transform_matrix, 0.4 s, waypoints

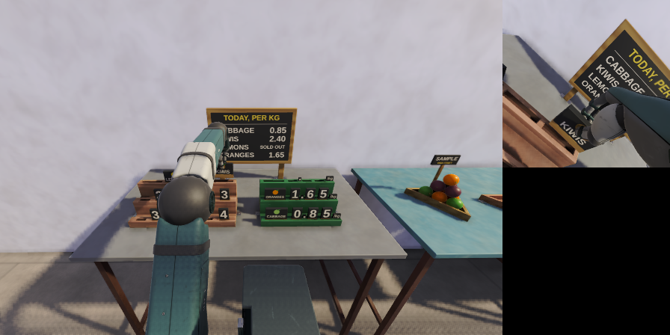R 70 -699 225, -1 -11 -99, 1 -99 10, 7, tips 15 36 124, 23 58 125, 6 57 126. Base. Head -90 28. Camera -60 82 630, 0 -88 -47, -100 0 0
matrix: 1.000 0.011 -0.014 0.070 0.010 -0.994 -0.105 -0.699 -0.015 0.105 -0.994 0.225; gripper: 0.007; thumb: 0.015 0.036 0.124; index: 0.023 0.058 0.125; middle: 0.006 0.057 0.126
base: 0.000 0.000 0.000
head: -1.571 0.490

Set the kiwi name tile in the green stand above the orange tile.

matrix: 0.997 0.019 -0.078 0.016 0.013 -0.997 -0.078 -0.701 -0.079 0.077 -0.994 0.276; gripper: 0.000; thumb: 0.017 0.053 0.119; index: 0.022 0.051 0.123; middle: 0.006 0.048 0.122
base: 0.000 0.000 -0.001
